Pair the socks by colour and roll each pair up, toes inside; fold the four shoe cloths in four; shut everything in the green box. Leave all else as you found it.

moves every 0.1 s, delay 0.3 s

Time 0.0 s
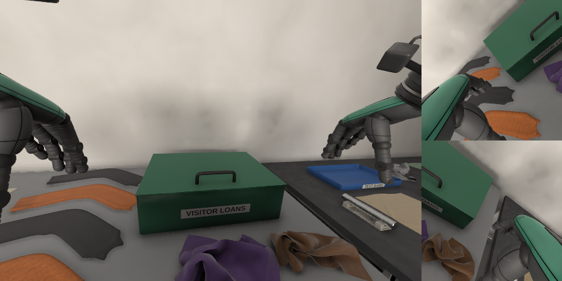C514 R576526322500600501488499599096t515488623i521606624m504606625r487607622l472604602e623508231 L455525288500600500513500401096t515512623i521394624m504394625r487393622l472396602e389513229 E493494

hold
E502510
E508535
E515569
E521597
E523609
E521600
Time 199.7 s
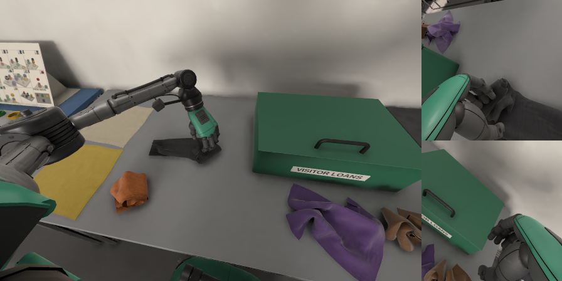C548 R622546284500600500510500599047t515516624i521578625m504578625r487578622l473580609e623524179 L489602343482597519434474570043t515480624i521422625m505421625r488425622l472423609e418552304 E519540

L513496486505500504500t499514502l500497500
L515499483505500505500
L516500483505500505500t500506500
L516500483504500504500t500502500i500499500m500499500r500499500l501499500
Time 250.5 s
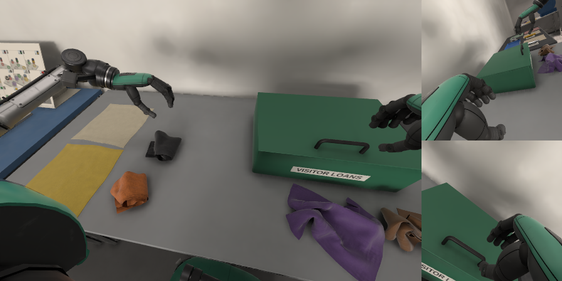C548 R586560306507594534516465592036t515522624i521572625m504574625r487574622l472576609e628534198 L465565345552584482416546473047t515484624i521422625m504422625r488422621l472420609e388551274 E519540

R493508507i500501500 L519491503495495484500e510525498
R498513506501500500500m500499500 L520490503496495484500t500501500i500499500l500499500e515532497
R501514506 L520492502496495484500
R502514506 L519492502495495484500r500499500
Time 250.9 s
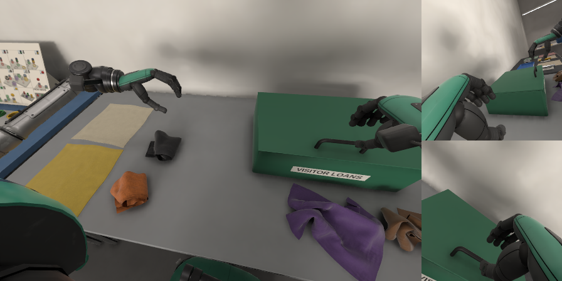C548 R580562310508592539517460590035t515523624i521572626m504573625r487573622l472575609e629537205 L473560346571568481431562463048t515484624i521422625m504421625r488421621l472420609e391559273 E519540

R502514506 L520493502495495485500e518529496
R501513505 L520494503496495485500e524532496
R500508503 L520495503496495485500
R500503501 L520494503496496485500t500501500i500499500m500499500l500499500
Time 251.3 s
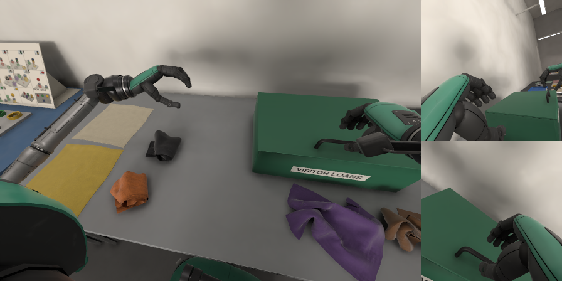C548 R580568313508591540517460590036t515522625i521572625m504572625r487573622l472575609e628539206 L480556347585550483448572455049t515485624i521421625m504421625r488421621l472419609e396569272 E519540

L519496502496496485500
L519496502496495486500
L519496502495496487500
L518496502496496487500r500499500
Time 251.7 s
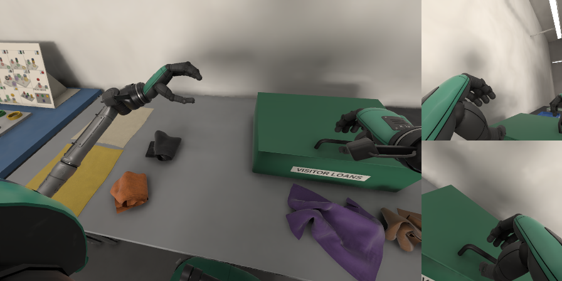C548 R581572315508591540517460590036t515522625i521572625m504572625r487573622l472575609e628541207 L489553349595529486468579447049t515485624i521421625m504421625r488420621l472419609e406581271 E519540

L518497502496496487500
L517498502496496488500
L516497502497496489500
L516497502497497489500t500501500m500499500l500499500
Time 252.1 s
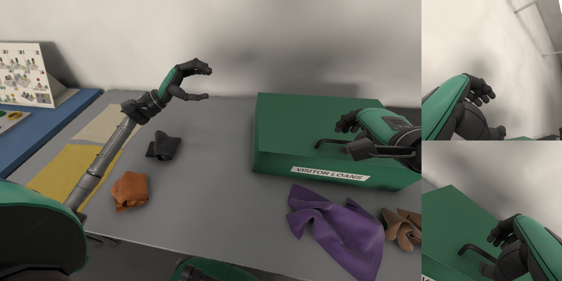C548 R581572315508591540517460590036t515522625i521572625m504572625r487573622l472575609e628541207 L497551350599509491488580441050t515486624i521420625m504420625r488420621l472418609e417590268 E519540

L515498502497497490500e533513493
L513498502497497491500
L512498501498497492500
L511498501498498493500
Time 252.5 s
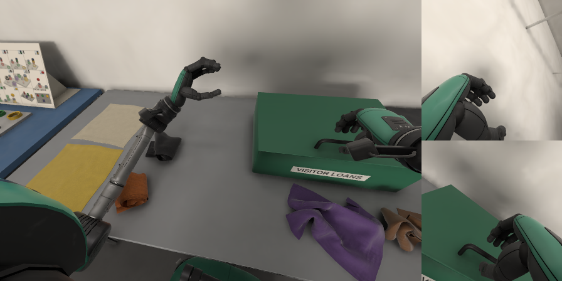C548 R581572315508591540517459590036t515522625i521572625m504572625r487573622l472575609e628541207 L505549352599489497506577436051t515486624i521420625m504420625r488420621l472417609e432598265 E519540

L506499501499499496500
hold
hold
hold
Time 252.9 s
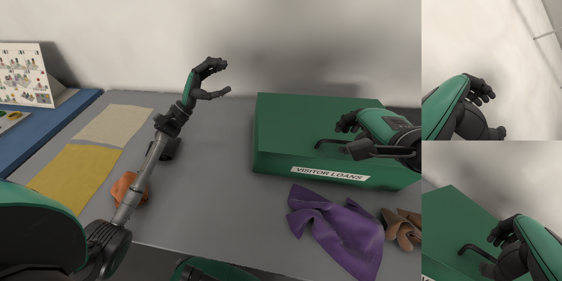C548 R581572315508591540517459590036t515522625i521572625m504572625r487573622l472575609e628541207 L509548353598478501517573434052t515487624i521420625m504420625r488420621l472417609e441600263 E519540

hold
hold
R500499499
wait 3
Le495499501
